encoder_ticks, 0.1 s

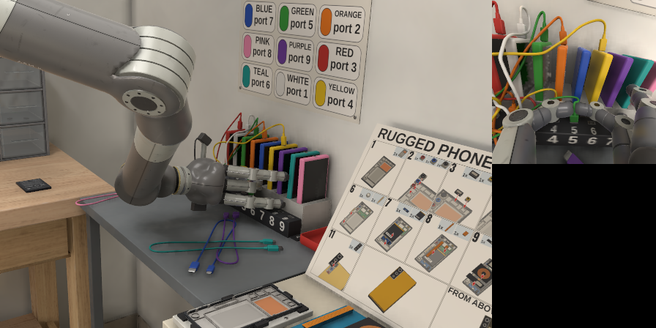R joints 54 103 48 96 5 -91 58, 750 -164 71, 90 -40 -16, -39 -91 10, 0, tips 0 -12 156, 30 100 173, 0 9 159, -30 95 176. Torso joints 918. Base. Camera -263 -810 473, 80 53 -29, 56 -83 4
2659,3224,2597,3146,2109,1010,2711,0,0,-12,156,30,100,173,0,9,159,-30,95,176,918,0,0,2048

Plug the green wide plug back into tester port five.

2654,3202,2577,3131,2094,1060,2714,0,0,-6,153,30,94,176,0,-2,152,-30,94,176,917,0,0,2048
